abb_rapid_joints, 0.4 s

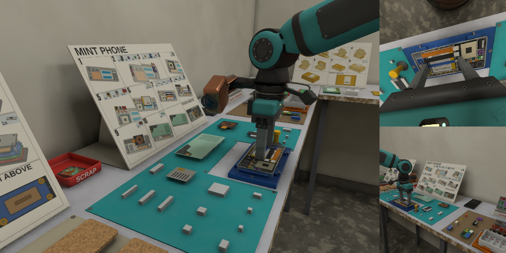R joints 21 -8 121 0 67 -21, 514 -176 33, 0 0 -100, 1 100 0, 72. Camera 406 419 275, 44 -84 -31, -89 -46 0
MoveAbsJ [21.2,-8.0,121.2,0.0,66.6,-20.9], vmax, fine, tool0;
g_MoveTo 71.7;

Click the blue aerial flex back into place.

MoveAbsJ [21.2,-7.6,122.2,0.0,65.2,-20.9], vmax, fine, tool0;
